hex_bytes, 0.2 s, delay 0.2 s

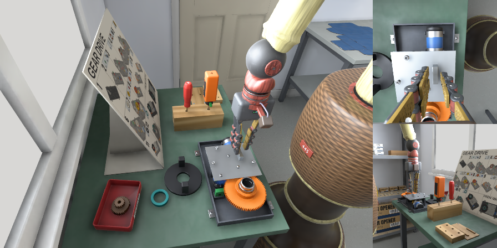R 173 504 447, -1 100 0, 98 0 17, 22. Base. Camera 617, 1 69 73, 100 -2 0

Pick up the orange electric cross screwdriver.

98E81B6697FB808568770800800800
